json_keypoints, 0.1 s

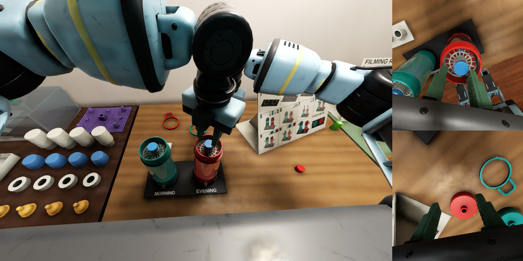R 546 -130 154, 0 0 -100, 50 87 0, 58. L 371 -45 251, 0 0 -100, -63 -78 -1, 33. Base. Camera 176 -5 517, 63 -3 -77, -6 -100 0
{"right": {"points": [546.1, -130.1, 273.6, 526.9, -163.8, 153.6, 565.5, -96.3, 153.6]}, "left": {"points": [370.3, -46.0, 371.5, 354.2, -65.9, 251.3, 387.3, -24.9, 251.6]}, "base": [0.0, 0.0, 0.000]}

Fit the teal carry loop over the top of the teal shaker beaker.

{"right": {"points": [563.2, -103.1, 248.6, 535.3, -150.7, 128.6, 591.1, -55.5, 128.6]}, "left": {"points": [394.4, -9.9, 390.4, 380.0, -31.0, 270.3, 409.7, 12.5, 270.6]}, "base": [-0.2, -0.1, 0.000]}
